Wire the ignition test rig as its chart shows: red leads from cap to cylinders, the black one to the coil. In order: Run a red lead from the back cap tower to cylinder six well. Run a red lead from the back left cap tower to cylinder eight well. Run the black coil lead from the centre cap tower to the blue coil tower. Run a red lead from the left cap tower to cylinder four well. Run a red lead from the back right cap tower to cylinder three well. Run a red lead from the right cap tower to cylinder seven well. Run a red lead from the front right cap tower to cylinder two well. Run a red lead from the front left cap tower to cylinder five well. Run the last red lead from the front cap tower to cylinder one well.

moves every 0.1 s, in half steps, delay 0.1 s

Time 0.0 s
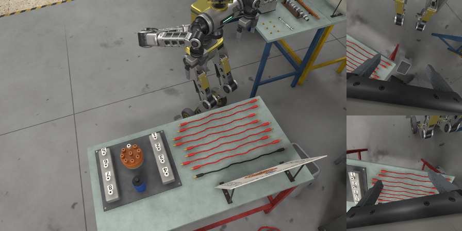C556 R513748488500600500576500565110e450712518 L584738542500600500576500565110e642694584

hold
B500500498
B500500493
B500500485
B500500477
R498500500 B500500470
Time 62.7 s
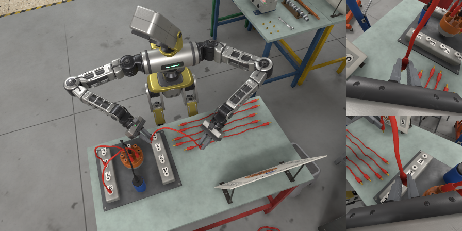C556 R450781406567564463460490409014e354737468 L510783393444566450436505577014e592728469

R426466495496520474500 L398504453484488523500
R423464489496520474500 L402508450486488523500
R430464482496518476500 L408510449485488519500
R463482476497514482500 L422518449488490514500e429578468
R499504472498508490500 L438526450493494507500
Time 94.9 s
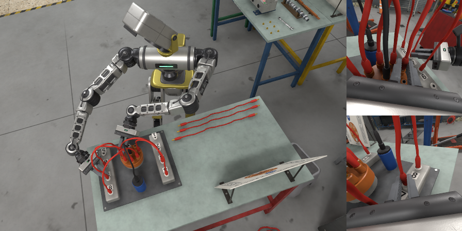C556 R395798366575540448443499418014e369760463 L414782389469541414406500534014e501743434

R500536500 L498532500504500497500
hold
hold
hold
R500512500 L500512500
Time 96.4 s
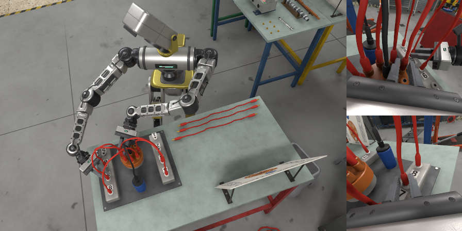C556 R395799366575541448443500418021e369761463 L414783389469542414406500534021e501744434

R471480517 L512478532502498500500
R464458525502500502500 L515456542
R459442534503498506503e460460536 L529444548503502495503e525456490
R457440546502496512500e453452545 L549442548506506491500
R465460555505492519500 L572460540511510484500
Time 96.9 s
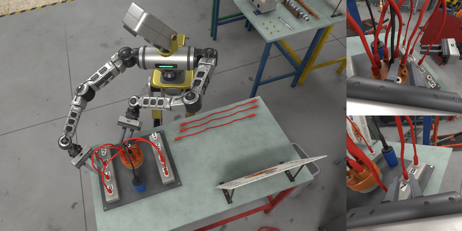C556 R386789373574544449444499417024e362756469 L419773399469544416406501535024e504738432

R478488559507490529500 L590490529519514478500
R494504556508488533500 L603510519522516476500
R504508556508488533500 L606516516522518474500
R516506558508488533500 L606516516521518472500e606478502
R526502558510486533500 L608518514521518472500e601478511
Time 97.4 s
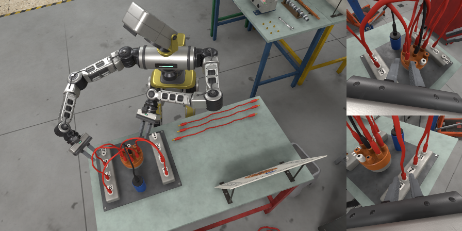C556 R383787388563567459453490412024e353746481 L445772406469563429414513549024e529730428

R536500555510486533500 L610518513522518474500e605478520
R544500553508488533500 L612518513522518474500e600486527
R552498552508488533500 L612518515522518474500e597492534
R560498550510488533500 L612518515522516474500e592492539
R567500547509488531500 L612520513522516474500
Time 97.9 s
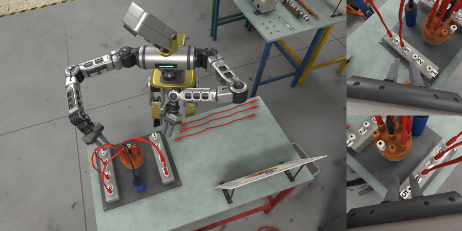C556 R395787403542586472468485406024e349740487 L475776410477582448428522566024e557725433

R570500542507488531500 L610520513522518474500
R574502540507488531500 L612522513521518472500
R578502537507488531500 L612522513521516472500
R579504533509490529500 L612524513522516474500
R578508529509490529500e552480424 L610526515522516474500e553506550
